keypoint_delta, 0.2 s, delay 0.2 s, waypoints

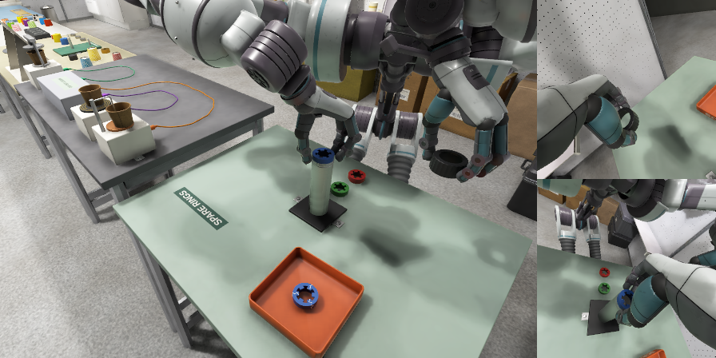R 109 370 568, 0 100 1, 95 -1 31, 49, tips 22 22 153, 30 92 155, 6 91 155. L 311 319 453, 0 100 1, -55 0 84, 50, tips 21 -22 153, 30 -93 155, 6 -92 155. Camera 544, -2 61 79, 100 3 0

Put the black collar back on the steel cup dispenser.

R490480500493500498507500502t500498500i500504500m500505500 L470500520509500487491500513t501488499i500509499m500504499
